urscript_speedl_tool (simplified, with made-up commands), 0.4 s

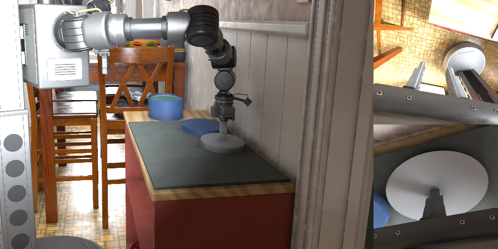R 140 410 1524, 0 100 1, 22 0 -98, 0. L -381 244 2053, 0 100 0, 22 0 -98, 42. Base. Camera 451, 1 23 97, 100 -2 0

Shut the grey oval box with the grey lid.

right: speedl(in_tool([-0.002, 0.018, -0.021, 0.00, 0.00, 0.00]), a=5)
right: rq_move(254)
left: speedl(in_tool([0.000, 0.000, 0.000, 0.00, 0.00, 0.00]), a=5)
left: rq_move(157)
set_base([0.000, 0.000, 0.000])
